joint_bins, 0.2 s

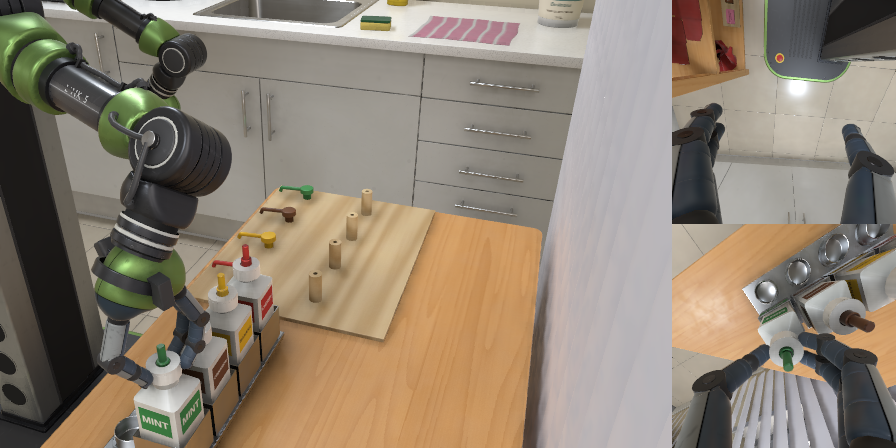R joints 20 22 59 -37 -85 -81, 537 -446 917, 3 4 -100, 40 91 5, 28, tips 0 -22 144, 12 23 146, -12 23 146. L joints 1 -33 96 0 -103 -1, 121 222 820, 0 0 -100, -100 0 0, 126, tips 0 75 145, 12 -74 147, -12 -74 147. Torso joints 825. Base. Camera 873 -877 1394, -27 82 -50, 95 32 1

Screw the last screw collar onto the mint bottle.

132 141 107 151 98 195 25 128 128 128 128 128 128 128 128 128 128 128 128 128 128 128 255 128 128 128 128 128 128 128 128 128 128 128 128 128
